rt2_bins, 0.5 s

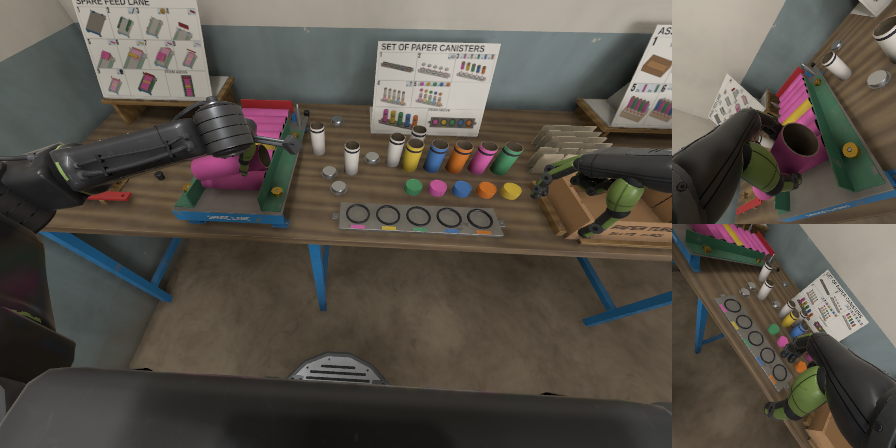R 361 -351 292, 0 0 -100, 91 41 0, 70, tips 15 4 124, 24 89 125, 6 90 125, -10 40 66, -21 39 59. L 536 234 225, 16 31 -94, -98 -9 -20, 47, tips 15 -11 124, 24 -73 125, 7 -74 125, -10 -42 56, -22 -41 51. Base. Head 3 55. Camera 94 3 607, 57 3 -82, 5 -100 0

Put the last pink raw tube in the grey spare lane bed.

0 128 128 128 128 128 128 67 128 128 128 128 128 128 128 128 128 128 128 128 128 128 128 109 159 82 180 137 120 170 128 128 128 128 128 128 128 128 128 128 128 128 128 128 128 128 128 128 128 128
